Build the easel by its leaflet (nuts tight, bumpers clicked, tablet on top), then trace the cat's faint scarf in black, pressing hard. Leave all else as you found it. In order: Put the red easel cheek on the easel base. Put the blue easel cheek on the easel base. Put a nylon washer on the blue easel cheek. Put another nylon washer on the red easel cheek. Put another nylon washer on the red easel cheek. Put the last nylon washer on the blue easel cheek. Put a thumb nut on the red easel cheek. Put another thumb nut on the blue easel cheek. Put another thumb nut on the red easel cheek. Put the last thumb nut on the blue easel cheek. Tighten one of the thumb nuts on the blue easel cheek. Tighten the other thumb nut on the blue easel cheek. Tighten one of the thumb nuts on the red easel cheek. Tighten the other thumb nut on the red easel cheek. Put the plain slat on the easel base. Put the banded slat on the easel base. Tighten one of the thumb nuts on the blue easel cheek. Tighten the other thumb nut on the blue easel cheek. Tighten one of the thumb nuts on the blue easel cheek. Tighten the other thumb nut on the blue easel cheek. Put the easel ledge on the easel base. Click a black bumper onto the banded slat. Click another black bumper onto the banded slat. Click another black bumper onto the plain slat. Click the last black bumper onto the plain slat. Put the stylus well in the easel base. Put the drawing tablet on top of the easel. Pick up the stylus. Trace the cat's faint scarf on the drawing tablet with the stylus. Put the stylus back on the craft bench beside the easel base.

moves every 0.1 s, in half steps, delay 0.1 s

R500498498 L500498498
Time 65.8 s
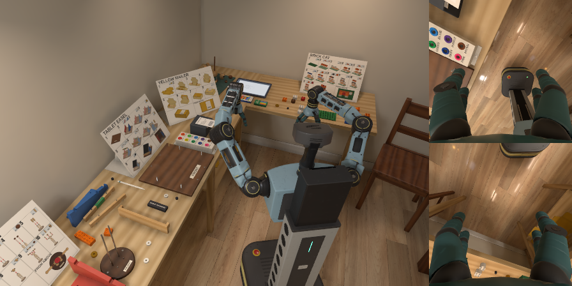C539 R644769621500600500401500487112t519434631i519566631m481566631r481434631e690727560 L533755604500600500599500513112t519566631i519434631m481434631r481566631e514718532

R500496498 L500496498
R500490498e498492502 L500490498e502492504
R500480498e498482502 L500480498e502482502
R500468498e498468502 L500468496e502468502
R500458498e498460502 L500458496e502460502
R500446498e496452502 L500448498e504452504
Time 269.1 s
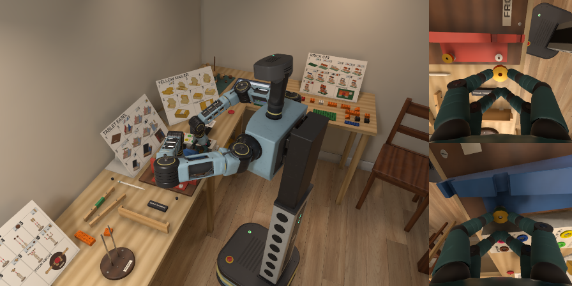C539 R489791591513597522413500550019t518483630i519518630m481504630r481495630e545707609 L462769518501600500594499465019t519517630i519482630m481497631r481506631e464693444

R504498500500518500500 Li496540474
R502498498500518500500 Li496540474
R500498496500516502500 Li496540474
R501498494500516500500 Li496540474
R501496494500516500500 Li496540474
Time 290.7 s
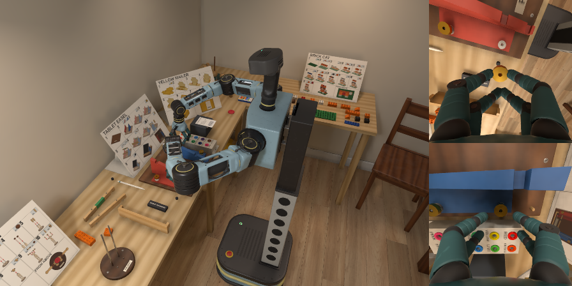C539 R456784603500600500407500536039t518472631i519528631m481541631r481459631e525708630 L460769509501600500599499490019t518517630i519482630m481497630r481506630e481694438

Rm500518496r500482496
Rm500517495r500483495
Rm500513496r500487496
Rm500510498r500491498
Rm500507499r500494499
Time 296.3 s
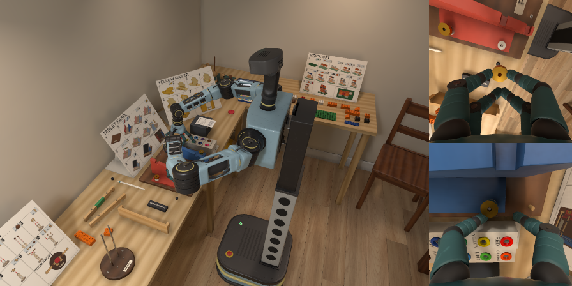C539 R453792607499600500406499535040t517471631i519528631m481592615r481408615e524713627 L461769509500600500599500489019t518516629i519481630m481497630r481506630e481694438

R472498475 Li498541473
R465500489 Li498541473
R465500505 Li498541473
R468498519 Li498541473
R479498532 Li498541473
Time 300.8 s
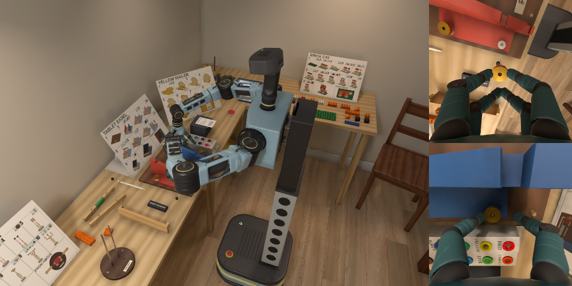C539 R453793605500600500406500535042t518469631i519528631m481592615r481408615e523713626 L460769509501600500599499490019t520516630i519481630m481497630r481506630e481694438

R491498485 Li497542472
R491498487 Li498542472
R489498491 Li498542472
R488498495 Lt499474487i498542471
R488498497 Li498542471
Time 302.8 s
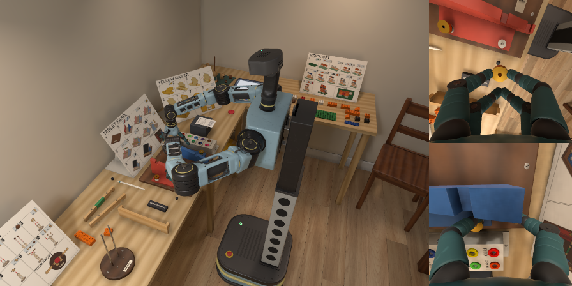C539 R444792604500600499407500537044t521468631i519528631m481592615r481408615e518715616 L460769508501600500599499490019t519517630i519481630m481497630r481506630e481694438

R515500536 Li497542471
R504500504500500500500 Li497542471
R504500500 Li497542471
Li497542471
Li497542471
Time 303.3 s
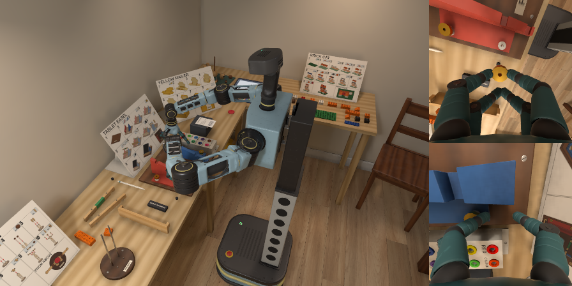C539 R445792607500600498408500538035t519476630i519528631m481592615r481408615e518715616 L460769510501600500599499489019t519517630i519481630m481497630r481506630e481694438

Li497542471
Li497542471
Rt500499501i500497500m500480513r500520513 Li497542471
R504492502m500462516r500538516 Li497542471
R506484503 Li497542471
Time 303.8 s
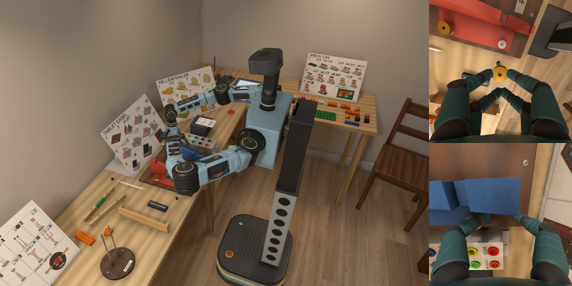C539 R445792605500600499407500537034t518476631i519526631m481577626r481423625e518715616 L460769509501600500599499490019t519517630i519481630m481497630r481506630e481694438

R516476500 Li497542471
R533472495502498500500m500485501r500515501 Li497542471
R555478489512484497500m500487500r500513500 Li497542471
R568484486527466491500m500488500r500513500 Li497542471
R553492487539454490500m500488500r500513500e496474502 Li497542471
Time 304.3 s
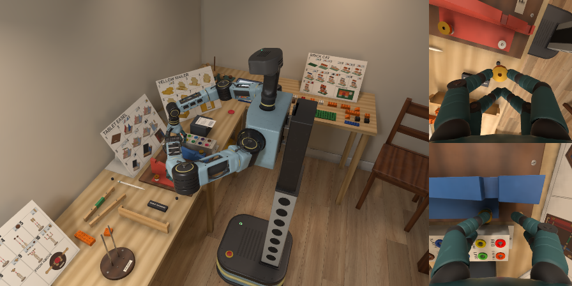C539 R452788604500600505405499530033t518475631i519525631m481546631r481454631e522711624 L460769509501600500599499490019t519517630i519481630m481497630r481506630e481694438

R529498489543450490500m500488500r500513500 Li497542471
R507508493533450493500m500488500r500512500 Li497542471
R496518496518452496500m500488500r500512500 Li497542471
R498520500506464499500m500488500r500511500 Li497542471
R500516502t500506499i500491498m500492499r500508499 Li497542471
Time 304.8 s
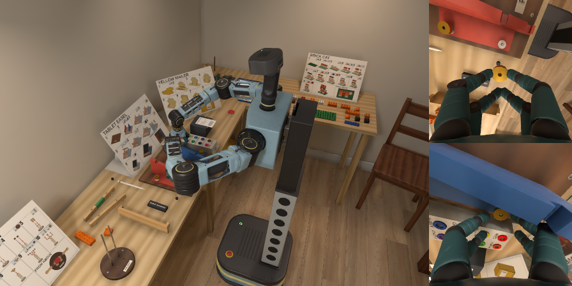C539 R454789603500597526400500498033t518475631i519525631m481531631r481469631e519709621 L460769509501600500599499490019t519517630i519481630m481497630r481506630e481694438

R502508502500492500500t501500500i500500501m500497500r500503500 Li497542471
Rt500499500i500501500m500498500r500502500 Li497542471
R504500500500498500500i500504501 Li497542471
Ri500502500 Li497542471
Li497542470
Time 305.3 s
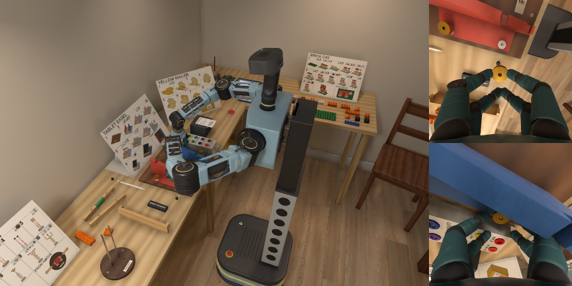C539 R454791603498597526400500491033t518476631i519524631m481525631r481475631e519710621 L460769509501600500599499490019t519517630i519481630m481497630r481506630e481694438

Li497542470
R502500500 Li497542470
Rt500504500i500495500m500496500r500504500 Li497542470
Rt500505500 Li497542470
R502498500500502500500i500495500m500495500r500504500 Li497542470
Rt500505500i500498500m500496500r500504500 Li497542470
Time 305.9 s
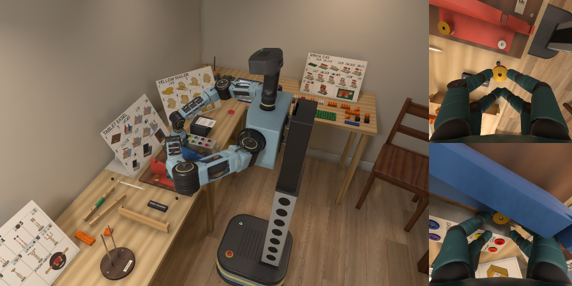C539 R454791603498597526400500491026t518479631i519521631m481522631r481478631e519710621 L460769509501600500599499490019t519517630i519481630m481497630r481506630e481694438

R504498500500504500500t500505500i500501500m500496500r500504500 Li497542470
Rt500499500m500496500r500504500 Li497542470
R504498502500504500500t500499500m500496500r500504500 Li497542470
R502500502i500499500m500496501r500504501 Li497542470
R502500500500504500500m500496500r500504500 Li497542470
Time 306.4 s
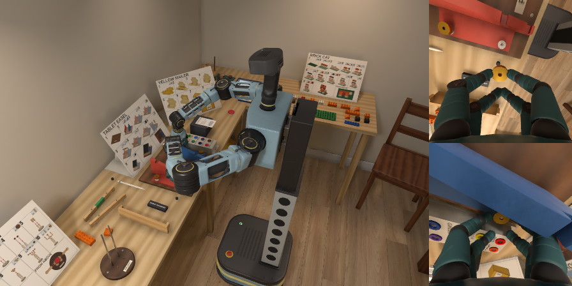C539 R454791603498597526400500493026t518480631i519522631m481517631r481483631e519710621 L460769509501600500599499490019t519517630i519481630m481497630r481506630e481694438

Rm500495500r500505500 Li497542470
R504498500500504502500m500494500r500505500 Li497542470
Rr500505500 Li497542470
R502498502500504500500m500495500r500505500 Li497542470
R504498500500514500500m500495500r500505500 Li497542470
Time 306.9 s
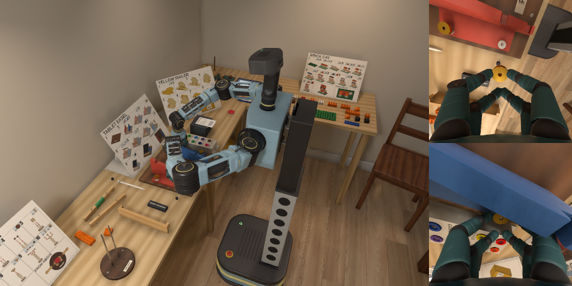C539 R454791603499597526400500496025t518480631i519522631m481509631r481491631e519710621 L460769509501600500599499490019t519517630i519481630m481497630r481506630e481694438

R506498501500528500500t500505499i500493498m500494498r500505498 Li497542470
R508500499500540500500t500517494i500475490m500479488r500521488 Li496542470
R508500499500544500500t500527487i500461478m500466474r500534474 Li496542470
R508500501500544500500t500530483i500457472m500462468r500538468 Li496542470
R508498503500544502500i500457471m500462468e491502485 Li496542470
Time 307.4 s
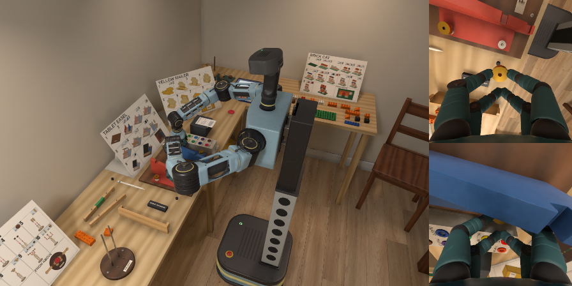C539 R455791602505597526402500519019t518484630i519519631m481505630r481495630e518712618 L460769509501600500599499490019t519517630i519481630m481497630r481506630e481694438

R508498503500544502500i500457471 Li496542470
R508498503500546500500 Li496542470
R510498503500546500500 Li496542470
R510498503500546500500 Li496542470
R508498503500538500500 Li496542470
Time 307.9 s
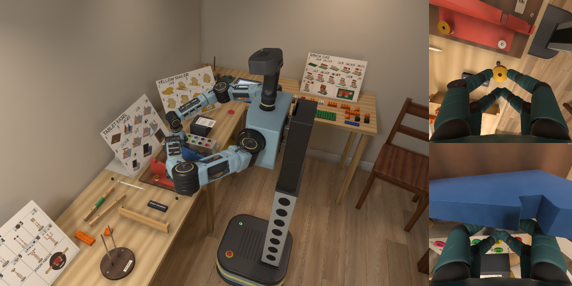C539 R456791602513597522413500549019t518484630i519519631m481504630r481495630e517713616 L460769509501600500599499490019t519517630i519481630m481497630r481506630e481694438

R506498501500528500500 Li496542470
R506498501500520500500 Li496542470
R506498503502516500500 Li496542470
R506498503500516500500 Li496542470
R506498503500516500500 Li496542470
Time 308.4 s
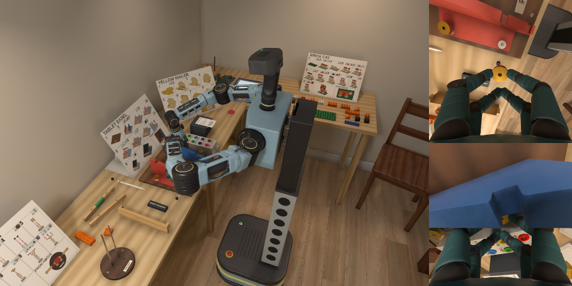C539 R457791602516597520423500563019t517484630i519519631m481504630r481495630e517713615 L460769509501600500599499490019t519517630i519481630m481497630r481506630e481694438

Li496542470
Li496542470
R504498502500504500500 Li496542470
Li496542470
Li496542470
Li496542470
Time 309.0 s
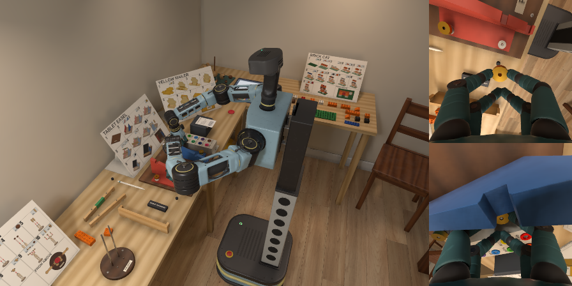C539 R457791602518597519426500568019t517484630i519519631m481504630r481495630e517714614 L460769509501600500599499490019t519517630i519481630m481497630r481506630e481694438

R504498502500500500500t501516493i499473488m500477485r500523485 Lt501474488i496542470
R504498502500496500500t500502499i500497499m500498499r500502499 Li496542470
R504498504500494500500t500498500i500502500m500502500r500498500 Lt500474487i496542470
R504498502500494500500t500497500i500504500m500504500r500496500 Li496541471
R504498502500494500500t500491500i500509500m500513500r500487500 Li496541471
R502498500500494500500t501490501i500509500m500516501r500484501 Li496541471
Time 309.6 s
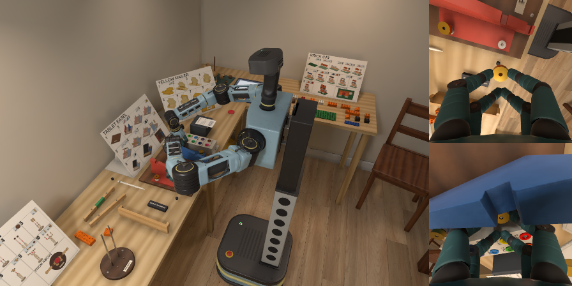C539 R457791602517597520424500565025t517481630i519522631m481507630r481492630e517714615 L460769509501600500599499490019t519517630i519482630m481497630r481506630e481694438

R502498500500494500500t501495501i500504500m500514501 Li496541471
R502498500500494500500t501501500i500497500 Li496541471
R502498502500482500500m500504500r500496500 Li496541471
R500500504500458502500 Li496541471
R495500506500434502500e504488517 Li496541471
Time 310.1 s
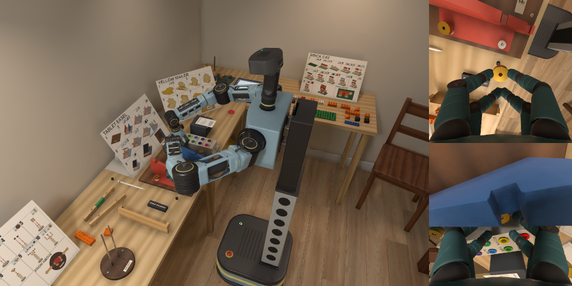C539 R457791602516596521419500559034t518475631i519526631m481524631r481476631e517713615 L460769509501600500599499490019t519517630i519482630m481497630r481506630e481694438

R493500505500420500500 Lt500473486i496541471
R494498503500416500500 Li496541471
R494498501500416500500 Li496541471
R496498502500428500500 Li496541471
R498500502500454500500 Li496541471
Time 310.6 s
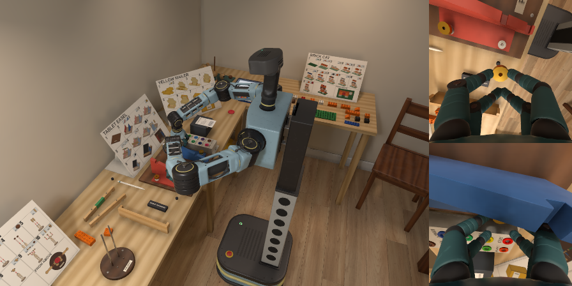C539 R455791603501596526400499505033t518476631i519525631m481524631r481476631e519711621 L460769509501600500599499490019t519517630i519482630m481497630r481506630e481694438

Li496541471
Li496541471
Li496541471
Li496541471
Li496541471
Li496541471
R502498500 Li496541471
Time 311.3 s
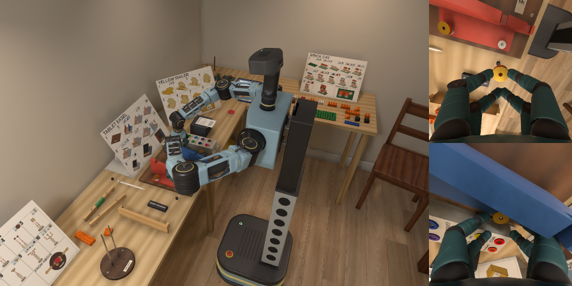C539 R454791603497596526400500491033t518476631i519525631m481524631r481476631e520711621 L460769509501600500599499490019t519517630i519482630m481497630r481506630e481694438

R502498498 Li496541471
Li496541471
Li496541471
Li496541471
Li496541471
Li496541471
Rt500504500i500496500m500495500r500504500 Li496541471
R502498504500502500500i500495500r500505500 Li496541471
R501498506498504498500t500504501i500495500m500495500 Li496541472
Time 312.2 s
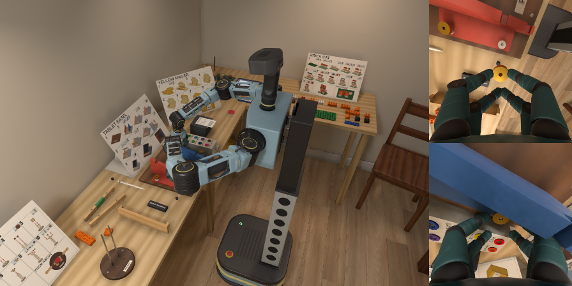C539 R454791603497597526400500491029t518478631i519523631m481522631r481477631e520711621 L460769509501600500599499490019t519517630i519482630m481497630r481506630e481694438

R501498506498506498500t500504501i500495500m500495500r500505500 Li496541472
Rt500504500i500500501m500495500r500505500 Li496541472
R504498502500504500500t500500499i500501500m500495500 Li496541472
Rm500495500r500505500 Li496541472
R502498502500504502500m500495500r500505500 Li496541472
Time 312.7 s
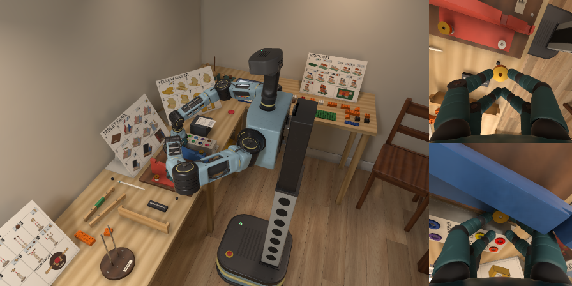C539 R454791604499597525400501495025t518480631i519521632m481514631r481485631e519711621 L460769509501600500599499490019t519517630i519482630m481497630r481506630e481694438

Rm500495500 Li496541472
Rt500499500m500495500r500505500 Li496541472
R504500500500502500500m500495500r500505500 Li496541472
R504500500500504500500m500495500r500505500 Li496541472
R504500500500506500500m500495500r500505500 Li496541472
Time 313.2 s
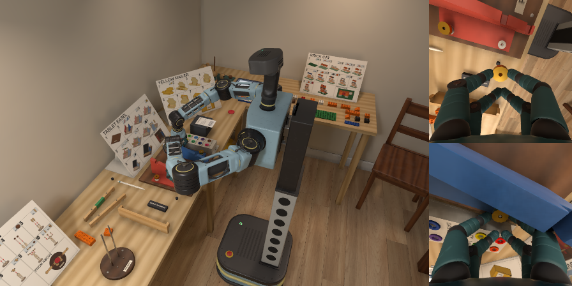C539 R454791604499597525400500497026t518479631i519521631m481507631r481492631e519711621 L460769509501600500599499490019t519517630i519482630m481497630r481506630e481694438

R504498500500516500500i500498500m500499500r500501500e493496489 Li496541472
R506498501500528500500t500511497i500482494m500484491r500515492 Li496541472
R508498501500538500500t500503501i500496500m500498500r500504500 Li496541472
R508498499502542500500t500502500i500495499m500494498r500505498 Li496541472
R508498499502544500500t500513494i500478490m500478487r500522487 Li496541472
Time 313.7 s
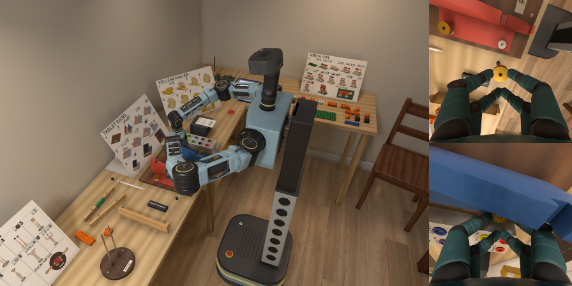C539 R455791604504597525401500513023t518480631i519519631m481506632r481493631e519711619 L460769509501600500599499490019t519517630i519482630m481497630r481506630e481694438

R508500499500544500500t500525487i500462477m500464472r500535473 Li496540472
R508498499500544500500t500528484i500457471m500460464r500539466 Li496540472
R508498497500544500500t501528485m500460465r500539466 Li496541472
R507496495500544500500r500539467 Li496541472
R507496495500546502500 Li496540472
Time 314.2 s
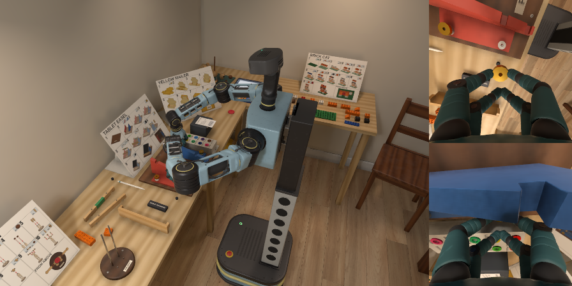C539 R456791604512596523410501544018t518482629i519517630m481504631r481495630e518712617 L460769509501600500599499489019t519517630i519482630m481497630r481506630e481694438

R505496492500546502500 Li496540472
R505496490500544502500 Li496540472
R499496488498532500500i500462473 Li496540472
Li496540472
Li496540472
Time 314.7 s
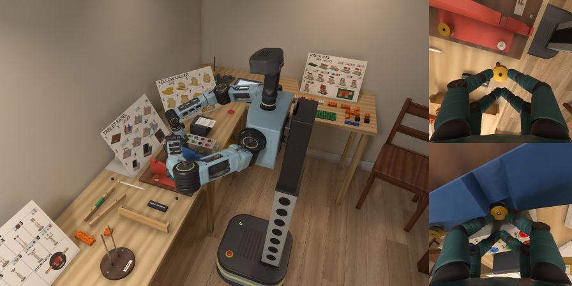C539 R458791604519596519428501569015t518483629i519514630m481504631r481495630e517714614 L461769510500600500599500489019t519517630i519482630m481497630r481506630e481694438

Li496540472
Li497540472
Li497540472
R500498496500500500500 Li497540472
Li497540472
Li497540472
Li497540472
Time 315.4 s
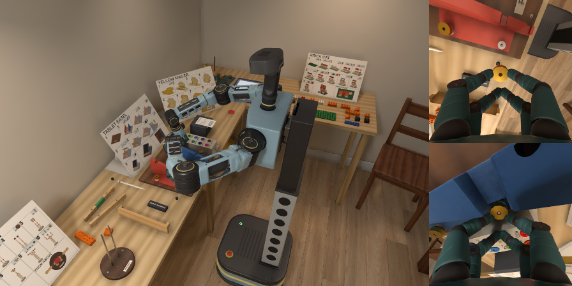C539 R458791604520596520428501569014t518483629i519513629m481504631r481495630e517714614 L460769509501600500599499490019t519517630i519482630m481497630r481506630e481694438

R502498498500500500500 Li497540472
Li497540472
Rm500461465r500538467 Lm500538466r500462468
Rt501521488i500468476r500539466
Rt501514492i500472479m500463466r500539465 Lm500537466r500463468
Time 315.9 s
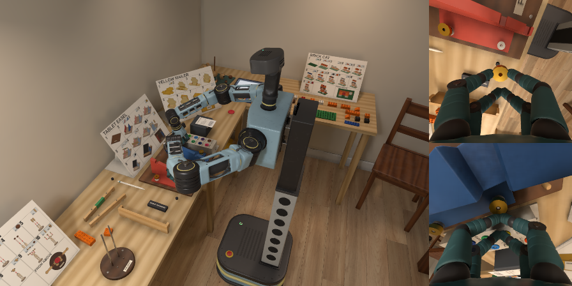C539 R460791606521596520428501570000t518494625i519504626m481503630r481495631e517714615 L461768510500600500599500489019t519517630i519482630m481497630r481506630e481694438

R493502487i500473479m500464466r500538465 Lm500536466r500464468
R491502485t501512493i500475480m500466468r500536467 Lm500537466r500463468
R488500479498496504500t500503499i500487491m500480483r500521483
R484500474495494506500t500488504i500509502m500507497r500493497
R484500474495492506500t501479506i500522505m500524501r500475502 Lm500538466r500462468
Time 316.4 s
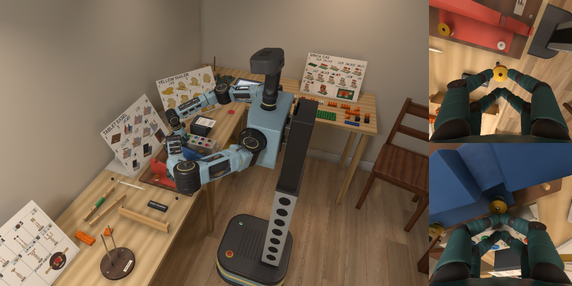C539 R459790605519596520428500569000t517492625i519506626m481506628r481494628e517714615 L461768510500600500599500489019t519517630i519482630m481497630r481506630e481694438

R488504477498492502500t501478506i500525506m500525503r500475503
R492506479498492502500t502478506i500524506m500518503r500482503
R496508480498492500500t502478506i500509502m500507501r500493501
R499510486500492500500t503478505i500501500m500501500r500499500 Lt500472486i497540472m500539466r500461468
R500500500500486500500t502498500i500496499m500499500r500501500 Li497540472
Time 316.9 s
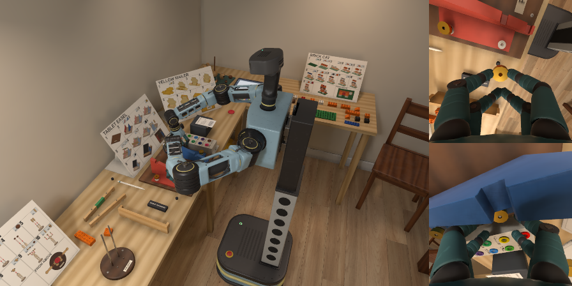C539 R456791602518597519424501565046t518467632i519529632m481528631r481472631e517714614 L460769508501600500599499490019t519517630i519482630m481497630r481506630e481694438

R501496506500462502500t501506499 Li497540472
R499496508500438502500t500509499m500498500r500502500 Li497540472
R495498506500420500500 Li497540473
R492500503500414500500i500499500 Li497540473
R492500503500412500500i500499500m500499500r500501500e508486523 Li497540473
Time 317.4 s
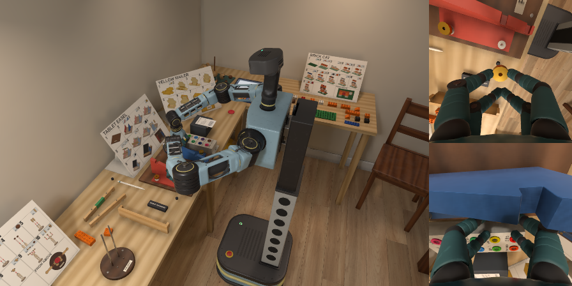C539 R455791603508597525404500528036t519474631i519526631m481526631r481474631e518713618 L460769509501600500599499490019t519517630i519482630m481497630r481506630e481694438

R492500503500422500500 Li497540473
R496498502500448500500t500501500r500501500 Li497540473
Ri500499500m500499500r500501500 Li497540473
Li497540473
Li497540473
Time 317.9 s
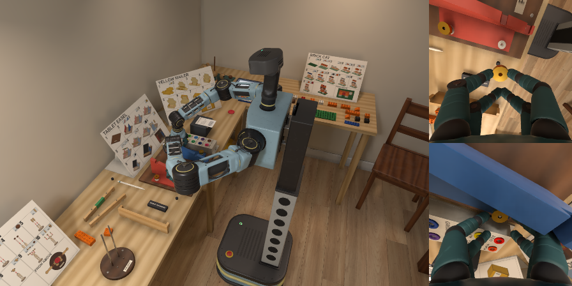C539 R454791604498597526400500492034t519475631i519525631m481525631r481475631e520711621 L460769509501600500599499490019t519517630i519482630m481497630r481506630e481694438

Li497540473
Rt500503500i500498500m500498500r500502500 Li497540473
Rt500506500i500495500m500495500r500505500 Li497540473
Ri500495500 Li497540473
R504500500500502500500t500506500i500495500m500495500r500505500 Li497540473
Rt500501499i500495500m500495500r500505500 Li497540473
R502500500500504500500i500499500m500495500r500505500 Li497540473
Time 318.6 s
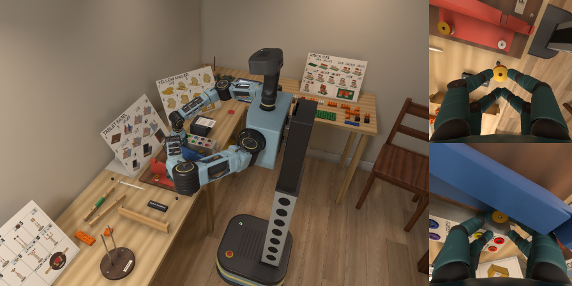C539 R454791604499597526400500493024t519480632i519520631m481520631r481480631e520711621 L460769509501600500599499490019t519517630i519482630m481497630r481506630e481694438

Rm500495500r500505500 Li497540473
R502498500500504500500m500495500r500505500 Li497540473
Rt499500500m500495500r500505500 Li497540473
Rm500495500r500505500 Li497540473
R504498502500502500500m500495500r500505500 Li497540473
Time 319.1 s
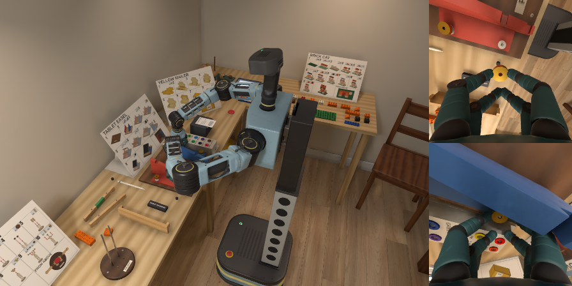C539 R454791604499597526400501495025t518479631i519520631m481513631r481487631e519711620 L460769509501600500599499490019t519517630i519482630m481497630r481506630e481694438

R504498502500504500500m500495500r500505500 Li497540473
Rt501500500m500495500r500505500 Lt500472485i497540473
R504500500500514502500m500495500r500505500 Li497540473
R506500501500526502500t500508498i500487496m500489495r500511495 Li497540473
R508500501500538500500t500520492i500470486m500474483r500526483 Li497540473
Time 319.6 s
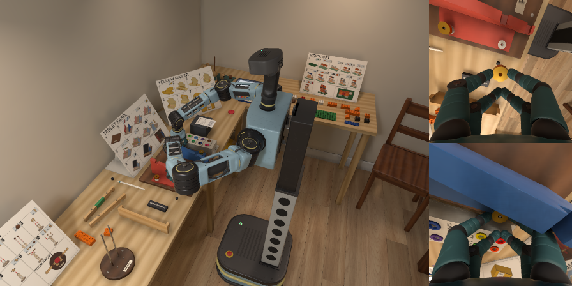C539 R454791604500597526400500500025t519479631i519520631m481507631r481493631e519712620 L460769509501600500599499490019t520517630i519482630m481497630r481506630e481694438

R508498501500542500500t500529485i500459473m500463469r500537469 Li497540473
R508498499500544500500t500529485i500458471m500463468r500537468 Li497540473
R508498499500544500500t500529485i500458471m500462468r500537468 Li497540473
R508498499500546500500m500463468 Li497540473
R508498499500546500500 Li497540473
